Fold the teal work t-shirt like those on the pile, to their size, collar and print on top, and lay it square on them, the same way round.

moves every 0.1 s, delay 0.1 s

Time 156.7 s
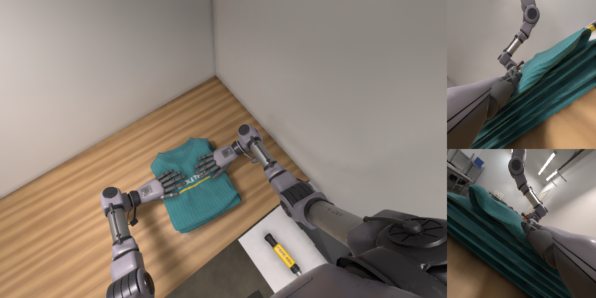C568 R488714308459588477423453457030t555604574i530644596m505653602r480644598l456622585e553647267 L439714285541588523423547458030t555396574i530357597m505346602r480355597l456378585e440644210

R501504500i500498502 L501504499r500501501
R500504500 L500505499
R501504499
R501504499t501500499 L500504499t501500500l500501502
R501505499l500499501 L501505499i500501500l500502502
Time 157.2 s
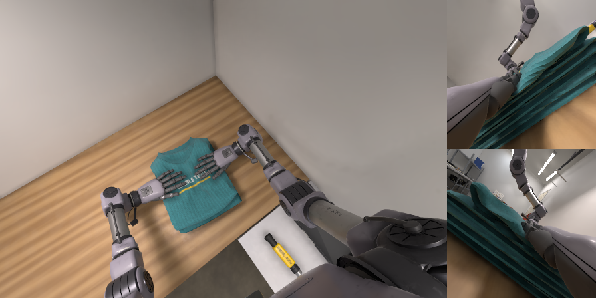C568 R489715309459588477423453457029t555604574i530643597m505654602r480644598l456622585e552646267 L439715285541588523423547458030t555396574i530356597m505346602r480355597l456377584e440644211

hold
R501504499 L500505498t502501500m500501501l501502503
R501504499
R501505499 L500505498t501501500
Rt501499501m500499501 L501506498i500501501
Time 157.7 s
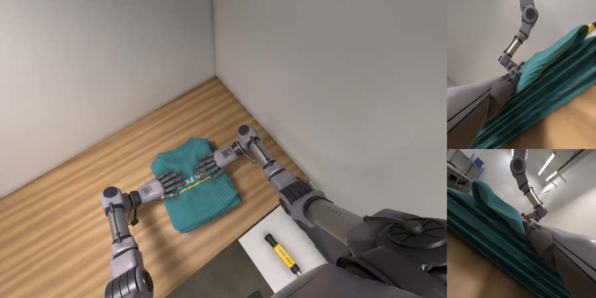C568 R488715309458588477423453457029t555604573i530643597m505654601r480645597l456622585e552646268 L439715285542588523423548458029t556396574i530357596m505347602r480355597l456377585e439644211

R501505498t500500501i500499502 Lr500501502
Rt499500501 Li500501502l501503503
R501505499t498500501
Rt498500501m500499501 Lt501500501r500501501
R501505498 Lr500502502
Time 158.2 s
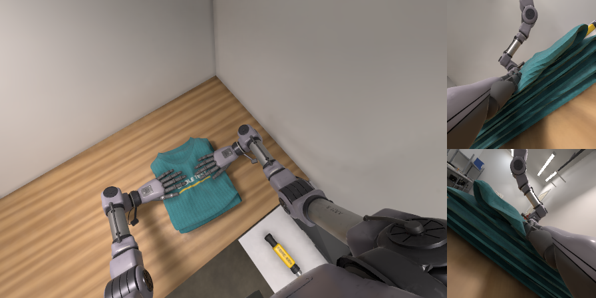C568 R488716309458588477423452457030t554604574i530644597m505654602r480645597l456622585e552646269 L439716285542588523423548458029t556396574i530357597m505347602r480355597l456379586e439644212

R501505498t498500500 Lr500502501
R501505498500501499500t497501500
Ri500498501 Ll500501502
hold
hold
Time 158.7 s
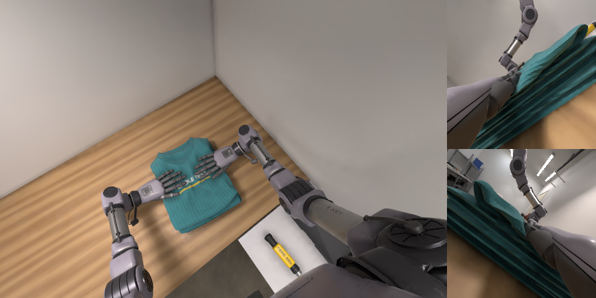C568 R488716309458588477423452458029t553604574i530643597m505654602r480645597l456622585e552646269 L439716285542588523423548458029t556396574i530357597m505347602r480356597l456378585e439644212

Ll500502502
Rm500498501 Lm500499500r500500501l500501501
Ll500501501
Rm500499502l500499501 Ll500502501
Rm500499502
Rm500499502 Lm500500499
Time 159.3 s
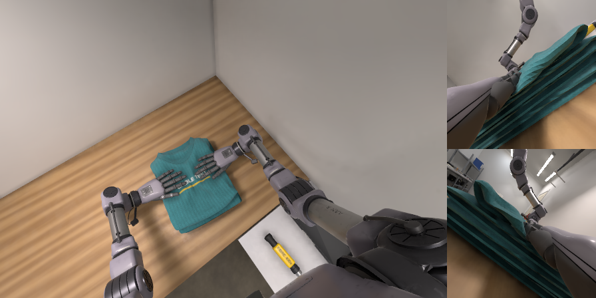C568 R488716309458588477423452458029t553605574i530643597m505653601r480645597l456622585e552646269 L439716285542588523423548458030t556396574i530357597m505345601r480355597l456378585e439644211

hold
Lm500501501r500502502l500501502
Ri500500502 Lm500502502
Lm500501502
hold
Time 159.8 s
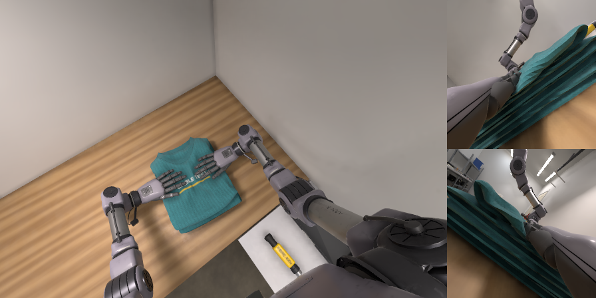C568 R488716309458588477423452458029t553605574i530643597m505653602r480645597l456622585e552646269 L439716285542588523423548458030t556396574i530357597m505346601r480356598l456378585e439644212

Lr500501501
Ri500499501 Lt500501501m500501500
Rm500499501 Lm500500499
Rr500500501 Lm500501500
hold
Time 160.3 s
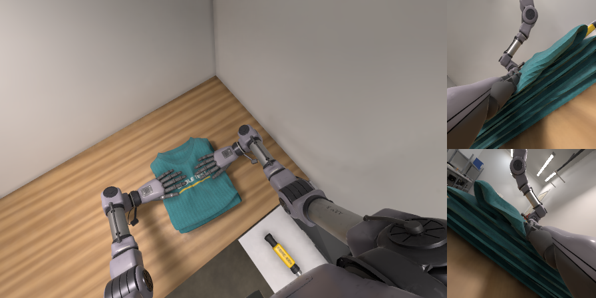C568 R488716309458588477423452458029t553605574i530643597m505653602r480645597l456622585e552646269 L439715285542588523423548458030t555396575i530357597m505346601r480356598l456378586e439644212

R501504499 L500505498t501500500
R501500499501500498500r500500499 L500501498l500501501
R501495499r500501499 L500496498
R501491498i500499501r500501498l500500501 L501490498
R500487499m500500499l500500501 L500486499499500501500i500500501r500499500
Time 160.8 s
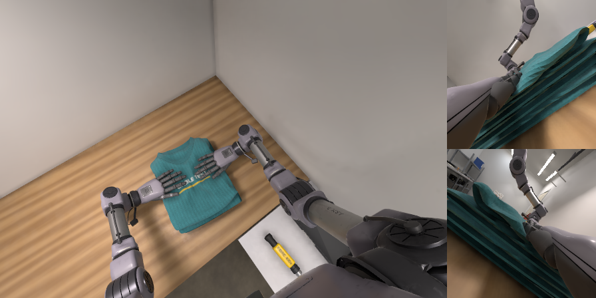C568 R489715309459588477423453457028t552605575i530643597m505653603r480644598l456622585e553646267 L439714285541588523423547458029t556396575i530357597m505347602r480356598l456379586e440644210

R501484500500500499500m500501499 L500483499499500501500i500499500
R501482500500500499500t502500500i500501499r500501498l500499500 L499480500l500499499
R501480501t504499500l500500499 L497480499t499500500r500500499
R502480502500500499500l500499500 L492480497r500500499
R503479505501500499500l500499501 L488481496i500500499r500500499
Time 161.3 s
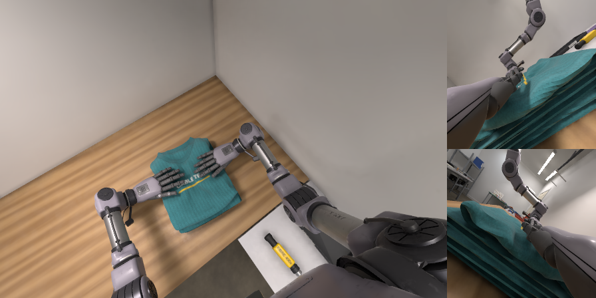C568 R489706308460589478422454457029t554605575i530643597m505654602r480642601l456620588e556648263 L439705284540589522422546457029t556396575i530358599m505347602r480355598l456378586e442647205

R505479507501500498500r500503497l499503497 L486481496
R506480508 L485481496i500500499
R506480508500500499500r500503496 L485481496i500501500
R505479508501500499500r500502497l500499500 L485481496i500497496
R505480507501500499500r500500499l500499500 L486482496
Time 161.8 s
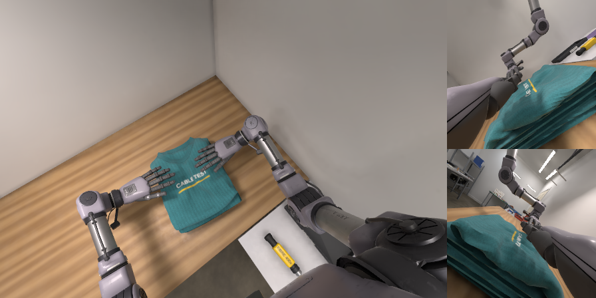C568 R492694312462590479421457457030t555604575i530643597m505654602r480645598l456621587e559648264 L431694282540589522422546457027t555396575i530361602m505347602r480355597l456378586e437646200

R506482507501500499500r500499501 L486483496
R505483506500500498500r500499501l499503496 L488484496
R504485505l499504495 L489485496
R504486505501500499500 L489487497
R504488505 L491489498
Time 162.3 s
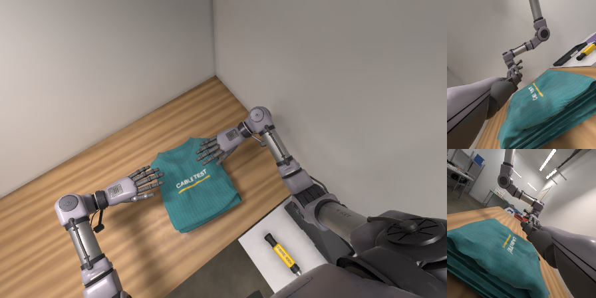C568 R495685316465591480420460456030t555604575i530643597m505654602r480645598l456619589e563647266 L424685280540589522422546457028t555396575i530360601m505347602r480355597l456378586e430644197

R503489504 L493491498
L496494498
R501498501
R500500500
L500501500
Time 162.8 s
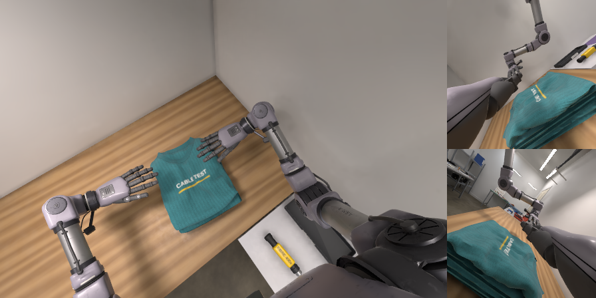C568 R496680317465592481420460456030t555604575i530643597m505654602r480645597l456620588e564647267 L421681279540589522422546457028t555396575i530360601m505347602r480355597l456378586e427643196

B499500500
B494500500
B484500500
B472500500
B461500500
B452500501
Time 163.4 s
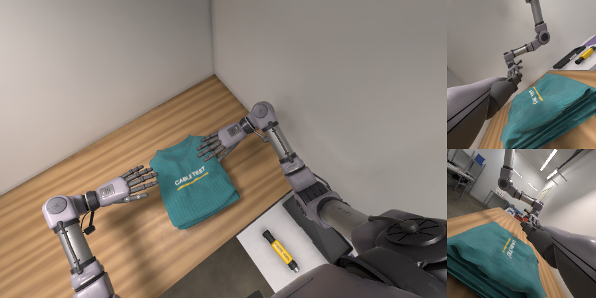C569 R498684313465592481420460455030t555604575i530643597m505654602r480645597l456620588e567651263 L424685274540589522422546457028t555396575i530360601m505347602r480355597l456378586e431647191

B444500501
B438500500
B435500500
B434500501
B436500501
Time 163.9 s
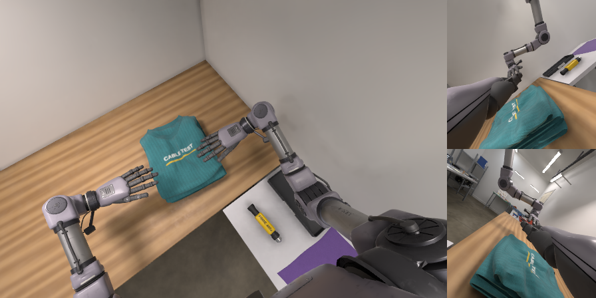C569 R498683314465592481419460456030t555604575i530643597m505654602r480645597l456620588e566649264 L423684276540589522422546458028t555396575i530360601m505347602r480355597l456378586e428646193

B441500500
B448500500
B455500500
B465500501
B476500501
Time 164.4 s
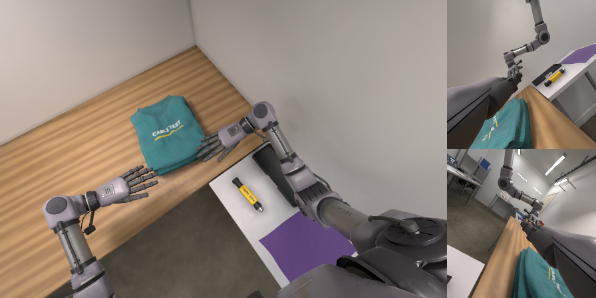C569 R500682316465592481419460457030t555604575i530643597m505654602r480645597l456620588e567648266 L424683279541589521422546458028t555396575i530360601m505347602r480355597l456378586e429645196

B488500500
hold
hold
hold
hold
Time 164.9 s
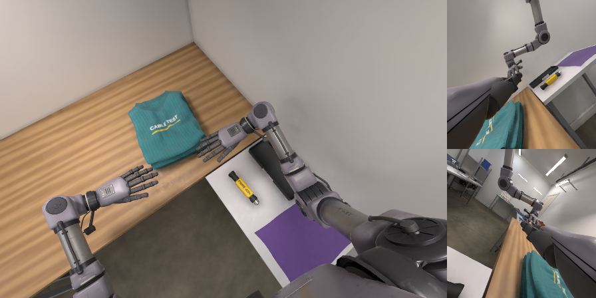C570 R499680317465592481420460455030t555604575i530643597m505654602r480645597l456620588e568647268 L424681278540589522423546456028t555396575i530360601m505347602r480355597l456378586e431644195

hold
hold
Lt501500500i500497496
Lt513509505i500503502m500503503r500501501
Lt523535522i498514513m500514513r501507507l500501502
Lt511565540i497527520m500525518r502515513l501504505
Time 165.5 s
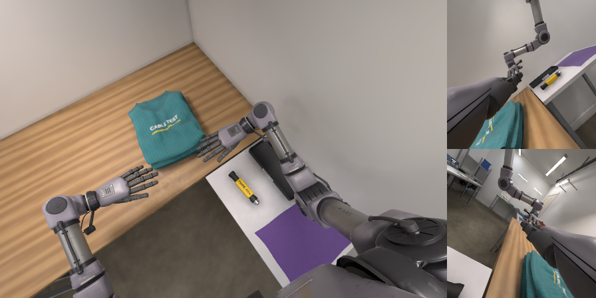C570 R499681317465592481420460455030t555604575i530643597m505654602r480645597l456620588e568647268 L425681278540589522423546456029t559398576i530361602m505348602r480356597l456378586e432644195

Lt475586544i497526516m500536518r503528520l502511511
Lt445582528i498519510m500533511r502524515l504518515
Lt450550511r502522511l503514511
Lt472528498l502509506
Lt487511497l501504503
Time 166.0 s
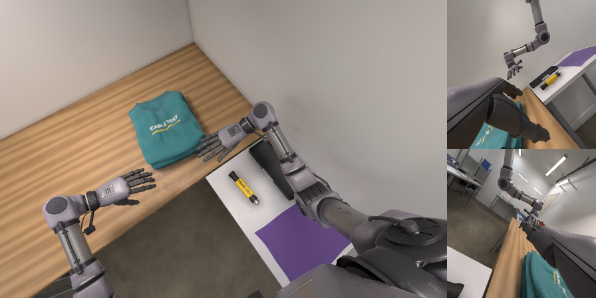C570 R499681317465592481420460455030t555604575i530643597m505654602r480645597l456620588e568647268 L425682278540589522423546456093t529501626i526394624m505392625r483387619l460395601e432644195

Rt501500500l500499500 Lt493506498l501503502
Rt511492503i499494506m500497503r500500501 Ll500501501
Rt522469519i498487513m500488511r501494507
Rt514439538i497472523m500474519r502482515l500498502
Rt481416545i497471520m500465517r503475518l502491508
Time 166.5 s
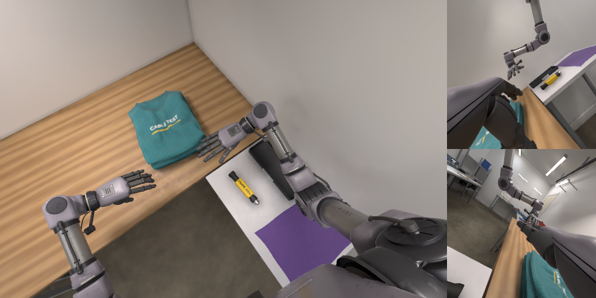C570 R499681317465592481420460455034t567595579i530637603m505649606r480644599l457617592e568647268 L425681278540589522423546456096t515513623i526394624m505394625r484393622l460398603e432644195

Rt443414531i498479512m500466512r503475514l503488510
Rt448446514i499488506r502479509l502491507
Rt465470499r501487505l501493504
hold
Rt494494498
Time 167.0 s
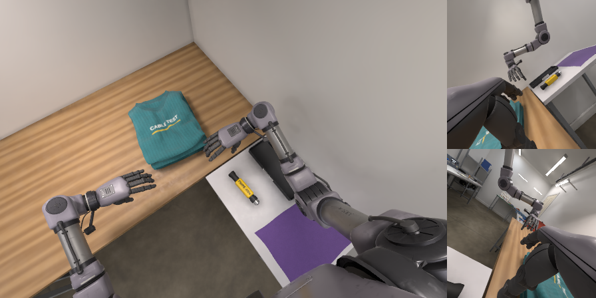C570 R499681317465592481420460455096t522494625i526606624m505607625r484609621l460604602e568647268 L424681278540589522423546456096t515513623i526394624m505394625r484393622l460398603e432644195

Rl500498501
hold
Rt499500500
hold
hold
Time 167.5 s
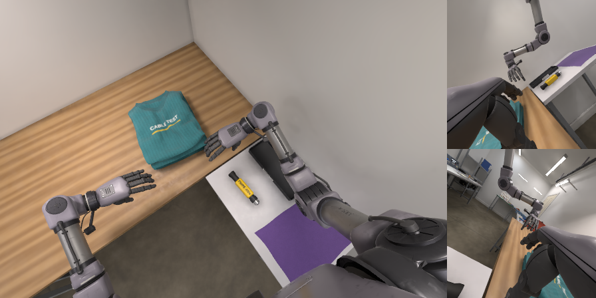C570 R499681317465592481420460455096t516488623i526606624m505607625r484607622l461600604e568647268 L424681278540589522423546456096t515513623i526394624m505394625r484393622l460398603e432644195

hold
hold
hold
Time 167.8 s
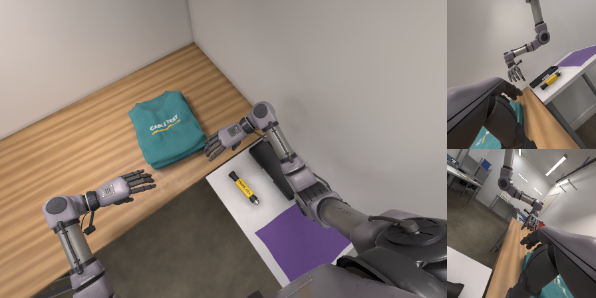C570 R499681317465592481420460455096t515488623i526606624m505607625r484607622l461600604e568647268 L424681278540589522423546456096t515513623i526394624m505394625r484393622l460398603e432644195

hold
hold
hold
hold
hold
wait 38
done
